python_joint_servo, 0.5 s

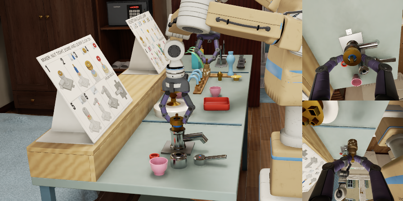R joints 128 52 -118 123 -43 29 -7, 339 -164 242, 0 58 -82, -100 0 0, 1, tips 0 -9 145, 0 9 146. L joints 107 14 -112 94 -70 14 157, 404 147 111, 0 -1 -100, -98 21 0, 40, tips 0 28 146, 0 -29 146. Torso joints 538. Base. Camera 150 1428 589, 24 -92 -30, -97 -24 -5
right.servo_j([2.233, 0.915, -2.056, 2.151, -0.748, 0.500, -0.121])
right.gripper.move(0.001)
right.move_thumb(0.000, -0.009, 0.145)
right.move_index(0.000, 0.009, 0.146)
left.servo_j([1.867, 0.244, -1.961, 1.637, -1.217, 0.251, 2.748])
left.gripper.move(0.040)
left.move_thumb(0.000, 0.028, 0.146)
left.move_index(0.000, -0.029, 0.146)
torso.move(0.538)
base.move(0.000, 0.000, 0.000)

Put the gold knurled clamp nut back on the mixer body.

right.servo_j([2.232, 0.913, -2.057, 2.148, -0.748, 0.502, -0.121])
right.gripper.move(0.000)
right.move_thumb(0.000, 0.021, 0.127)
right.move_index(0.000, -0.037, 0.107)
left.servo_j([1.838, 0.241, -1.973, 1.624, -1.201, 0.228, 2.738])
left.gripper.move(0.025)
left.move_thumb(0.000, 0.003, 0.137)
left.move_index(0.000, 0.007, 0.132)
